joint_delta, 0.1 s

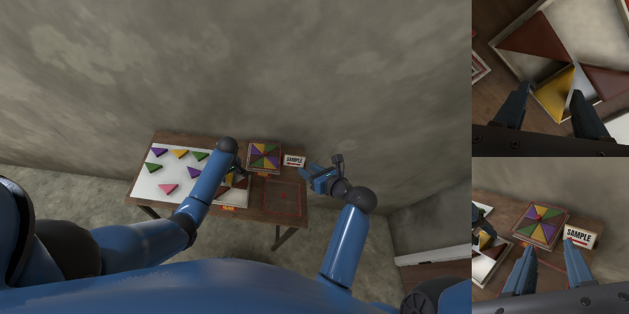R joints 17 -12 123 41 -73 132, 491 -198 194, 69 44 -58, 54 -84 0, 38. L joints -16 15 80 0 -94 60, 511 94 31, 1 0 -100, -70 72 0, 56. Torso joints 743. Base. Camera 99 9 855, 53 7 -85, 13 -99 0

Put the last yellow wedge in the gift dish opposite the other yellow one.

L499498516500485500500 B500500500
